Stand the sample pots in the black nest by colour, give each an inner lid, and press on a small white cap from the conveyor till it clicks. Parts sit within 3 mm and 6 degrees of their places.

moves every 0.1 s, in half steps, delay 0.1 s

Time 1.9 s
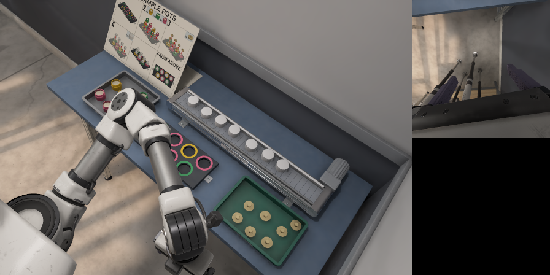C555 R503695293500600499584499446110e467658374

hold
B505500504
B518501513
B534502524
B547503533
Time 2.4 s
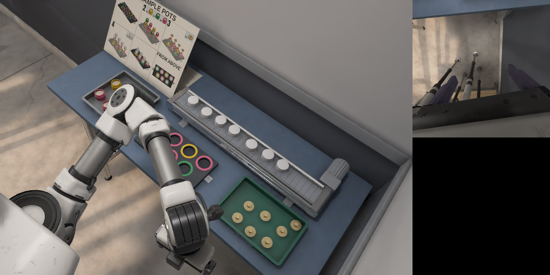C555 R504694299500600500586499448110e467658377

B553503537
B551503536
B542502529
B527501519
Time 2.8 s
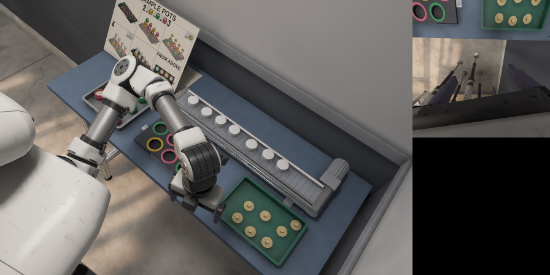C555 R510695330500600499591499458110e464658403

hold
hold
hold
hold
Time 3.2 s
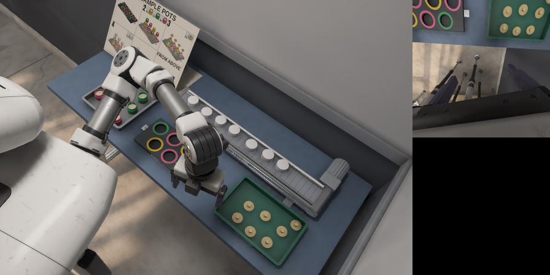C555 R510695336500600499591499460110e462658412

hold
hold
hold
R496504510500500500460
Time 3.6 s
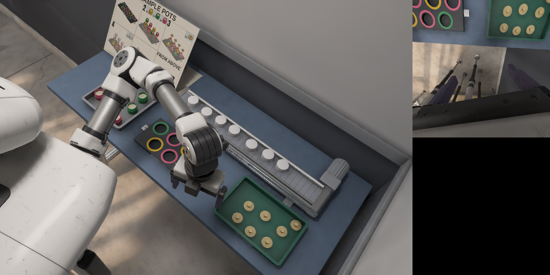C555 R510695336500600499591499460110e462658411

R491508527500502500460
R483514550500502500460
R474520571500502500500
R466526587500502500500e411534542
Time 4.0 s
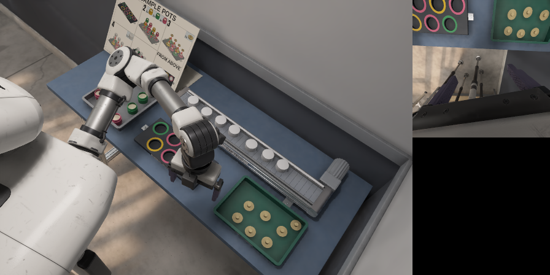C555 R508697344500600499591499459105e458661415

R459530596500502500460e389524536
R455530598501502502463e377512526
R452530595501504502500e372506515
R449532594e370502503
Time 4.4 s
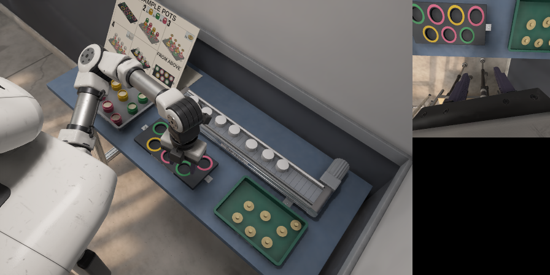C555 R499703364500600499590499457048e436668422

R445532593502502499500e376514496
R442532592502502499500e378512486
R439532589501502502500e384514480
R435530586501502502500e388506467
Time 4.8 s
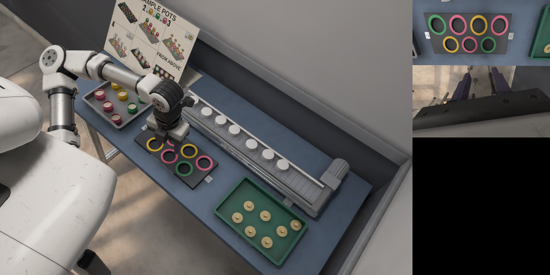C555 R487710384501600499589499455046e409670422

R435530584501504502500e399518467
R431530581e400514460
R429532580500502500500e403510452
R425532577502502499500e414520452
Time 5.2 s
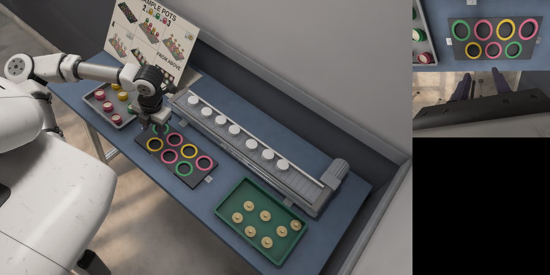C555 R473717402500600499588500453046e387673415

R424532574e423540458
R421532572501502502500e431536457
R419532571501504502500e435508446
R416532566e438502443
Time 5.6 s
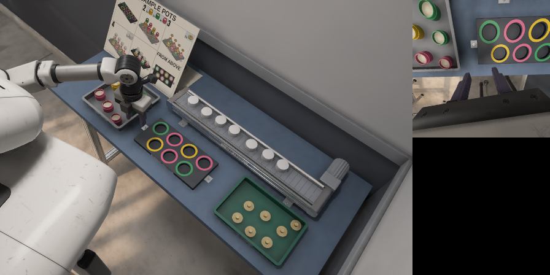C555 R456724418500600499588500452046e369680405

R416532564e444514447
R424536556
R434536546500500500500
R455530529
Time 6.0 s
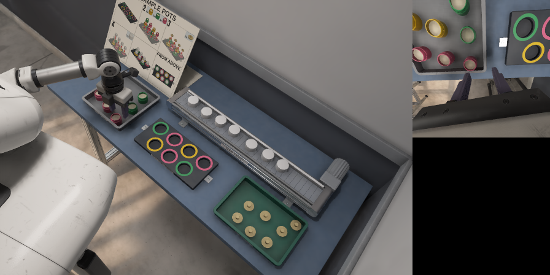C555 R439731431500600500587500451046e358683394

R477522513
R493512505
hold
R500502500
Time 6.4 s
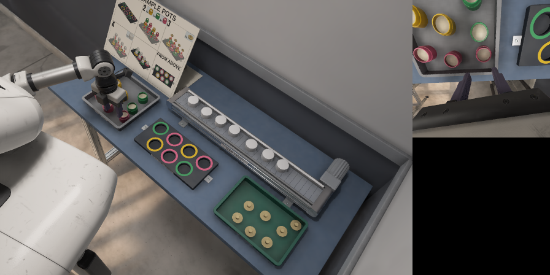C555 R434735434500600500587500451046e355686391

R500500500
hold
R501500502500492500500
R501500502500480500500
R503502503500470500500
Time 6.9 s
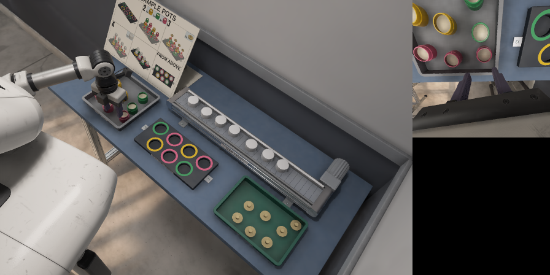C555 R434735434500600500589500454046e355686391

R505504502500466500500
R508506503500464500500
R509506505500462500500
R510506509500462500500
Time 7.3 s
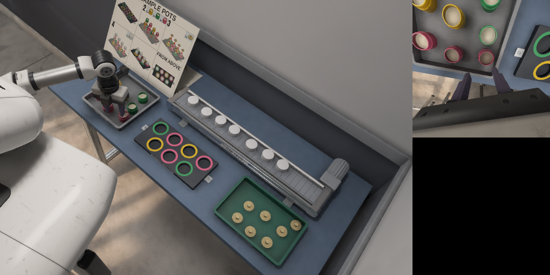C555 R435736435500600500598500478046e356685392

R512508508500462500500
R513510510500464500500
R515512511500464500500
R516514513502462499500
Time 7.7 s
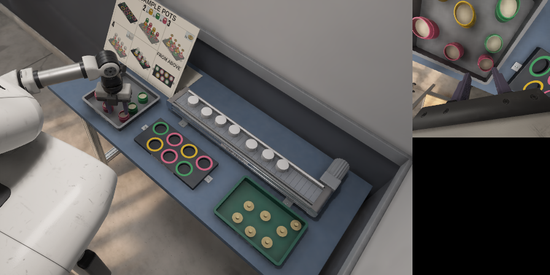C555 R438738437500600500600500505046e358684394

R515516511502464499500
R509518507500470500500
R506518504500476500500
R503518503500486500500
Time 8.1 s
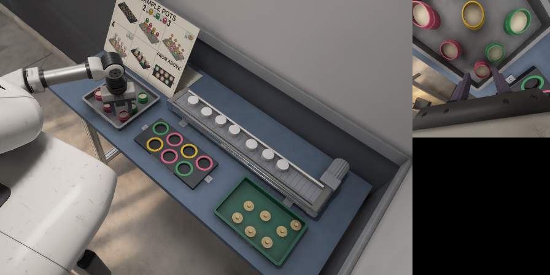C555 R440742439500600500596500529046e360684397

R502518499
R500516500
R500514500
R500510500
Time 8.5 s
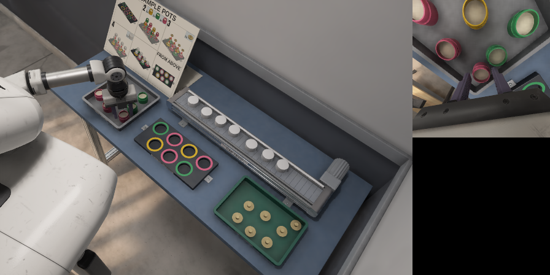C555 R441745439500600500594500533046e360686398

R500508500
R500504500
R500502500
R500502500500500500460
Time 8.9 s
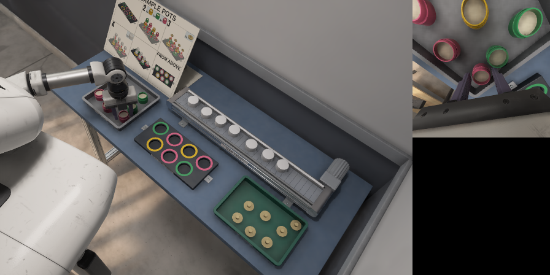C555 R441747439500600500594500533046e360686398

R500502500500500500460
R500500500500500500460
hold
R500500500500500500460
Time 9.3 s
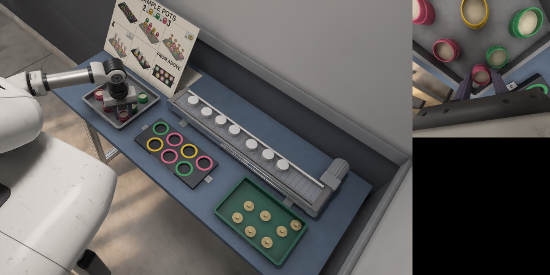C555 R441747439500600500594500533040e360687398

hold
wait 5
R500488500
R502474499
R507454495
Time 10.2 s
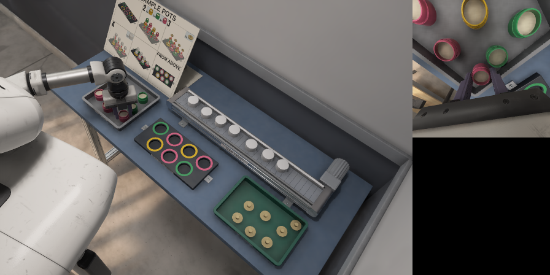C555 R441746439500600500594500533039e360686398

R517442489
R545450473
R573468456
R589486447
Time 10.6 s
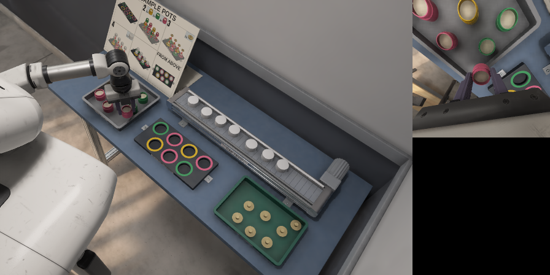C555 R448735435500600500594500533039e363681399

R592496446
R592500446
R592500446
R592500444
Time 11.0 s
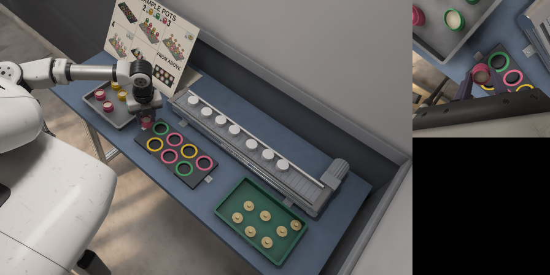C555 R467734423500600500594500533039e376677409

R592500444
R592500446
R591500446
R591500446
